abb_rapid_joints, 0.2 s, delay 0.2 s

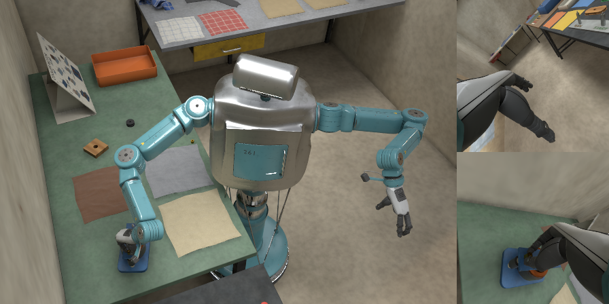R joints 73 53 -75 82 56 -115 145, 466 -457 120, 1 0 -100, -50 -86 0, 1, tips 14 36 125, 17 60 126, 6 45 69. L joints 119 93 -101 131 64 -85 65, 400 430 282, 0 0 -100, -88 -47 0, 96, tips 15 12 123, 21 -106 124, 4 -106 125. Torso joints 343. Base. Camera 1261 -132 1512, -68 1 -73, -3 100 3
T_ROB_R: MoveAbsJ [72.7,52.6,-75.4,81.6,56.2,-115.0,144.5], vmax, fine, tool0;
T_ROB_R: g_MoveTo 0.9;
T_ROB_R: Set_thumb [13.5,36.5,124.6];
T_ROB_R: Set_index [17.2,59.7,125.7];
T_ROB_R: Set_middle [6.4,45.0,69.4];
T_ROB_L: MoveAbsJ [119.1,92.9,-100.7,130.8,63.8,-84.7,65.2], vmax, fine, tool0;
T_ROB_L: g_MoveTo 96.0;
T_ROB_L: Set_thumb [15.2,12.0,123.1];
T_ROB_L: Set_index [21.2,-105.7,124.2];
T_ROB_L: Set_middle [4.1,-106.2,125.3];
Set_torso [343.5];
Set_base [0.0,0.0,0.0];

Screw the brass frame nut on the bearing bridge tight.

T_ROB_R: MoveAbsJ [72.8,52.6,-75.4,81.6,56.3,-114.9,144.5], vmax, fine, tool0;
T_ROB_R: g_MoveTo 7.0;
T_ROB_R: Set_thumb [17.4,32.4,124.4];
T_ROB_R: Set_index [14.9,64.3,124.9];
